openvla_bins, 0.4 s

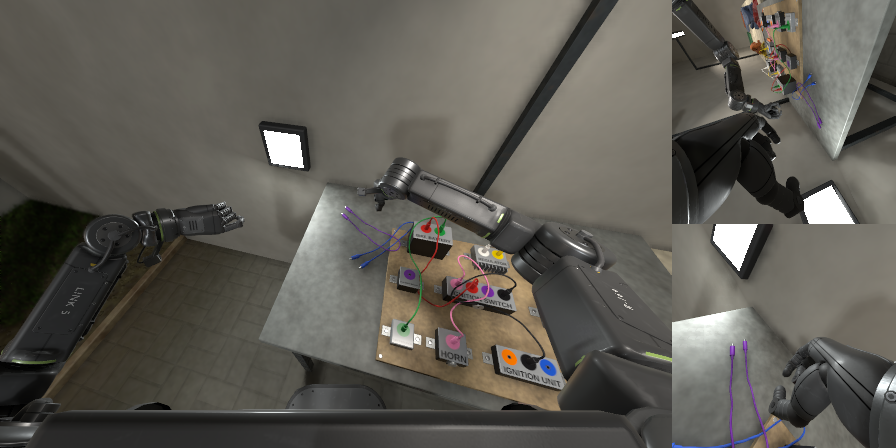R 123 -58 675, -2 64 77, 2 -77 64, 7, tips 14 25 91, 15 53 91, 5 36 63, -8 34 56, -18 33 50. L -259 -20 540, 13 -34 93, -99 -12 9, 32, tips 12 -9 91, 13 -70 92, 6 -37 62, -8 -34 55, -18 -32 50. Base. Head 0 50. Camera 621, 0 -64 -77

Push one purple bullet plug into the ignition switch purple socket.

112 131 154 134 137 187 21 128 128 128 128 128 128 128 128 128 128 128 128 128 128 128 128 128 128 128 128 128 101 128 128 128 128 128 128 128 128 128 128 128 128 128 128 128 128 128 128 128 128
